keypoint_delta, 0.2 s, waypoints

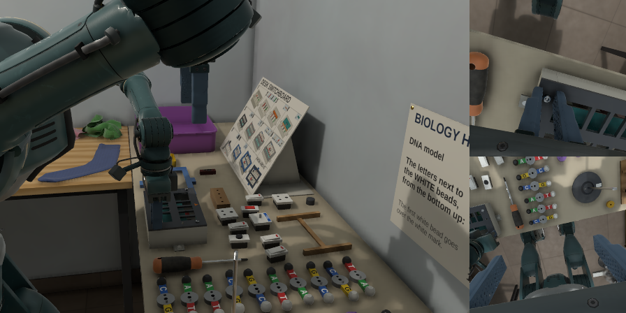R -59 173 681, 0 100 0, 24 0 -97, 110. L -157 499 899, -1 100 0, -29 -1 96, 15. Base. Camera 562, 1 35 94, 100 -4 0

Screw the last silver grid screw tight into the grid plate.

R500500500 L500501501488500486512500511 B500500500
